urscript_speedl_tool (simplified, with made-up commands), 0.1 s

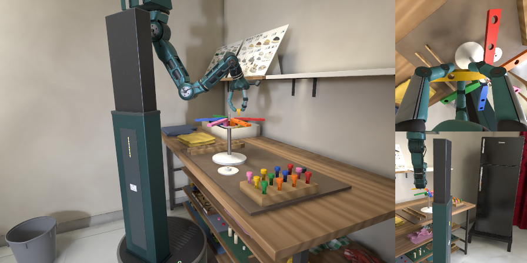R 213 140 1150, 2 99 -13, -66 -9 -74, 34, tips 0 -24 152, 22 13 152, -23 13 152. Base. Camera 401, -1 21 98, 100 3 0

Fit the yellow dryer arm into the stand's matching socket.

speedl(in_tool([0.016, 0.043, 0.003, 0.22, -0.39, 1.25]), a=5)
rq_move(199)
set_thumb([0.000, 0.000, 0.000])
set_index([0.000, 0.000, 0.000])
set_middle([0.000, 0.000, 0.000])
set_base([0.000, 0.000, 0.00])
